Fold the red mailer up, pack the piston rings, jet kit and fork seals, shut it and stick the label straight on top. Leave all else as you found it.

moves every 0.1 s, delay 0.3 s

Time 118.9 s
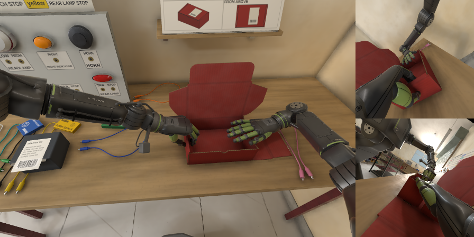C547 R568635345450583475417446485027t552605574i527640601m505653601r482645598l459628577e605592294 L509623341535594506407535486012t515465623i523439624m506438624r490458559l479459554e417542309

Rl500498503 L500498501501499490500t504473488i498514494r500500499
Rl500498503 L502498501500500497500i497516493m499515492l500500499
Rl500498503 L505498500499501506500
Rt500495507l500499503 L506499500498501513500t504474488i497518493m498517491r500500499l500499499
Rt499496507 L506499501497500516500t504472487
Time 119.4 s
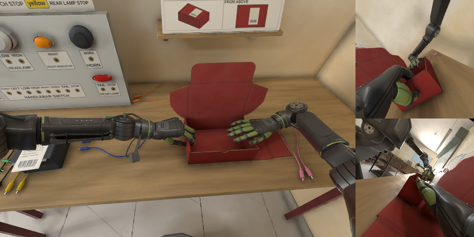C547 R568635345450583476417446485027t552605574i526640601m505653601r482645598l460624582e605592294 L508623341555583509418556486010t515462622i524437625m507436626r490458558l478459553e404563302

Rl499498503 L507500501497500517500
Rt498496507l500497504 L507501501497500518500t505470485i498517493m500516492r499499500
R501516497t498496506l499498503 L507501500497501517500t505468484i498518493m500517492
Rt496497506l500498503 L506501500498501511500t505467483i497517493m500517492l500500499
Rt496498506 Lt505466481i496518492m499517491
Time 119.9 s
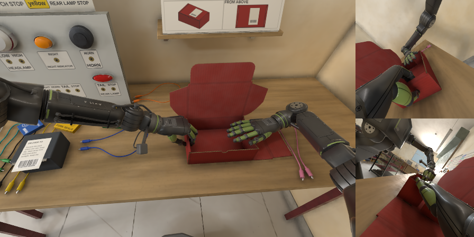C547 R568635345450583477417446485027t552605575i526641601m505653601r482645598l460623584e605591294 L508623341533594505407533485006t515461623i523441624m505439624r491459555l478458552e415545309

Rl500498502 Lt505465481i496519492m499518491
L504502500498501501500t505464480r500499502
Rt499496506
R501513497t498496506 Lt507465482i494513494m504514493r500499500
R502505497498501498500t500496506i500499500 Lt506469485i493510495m505511494
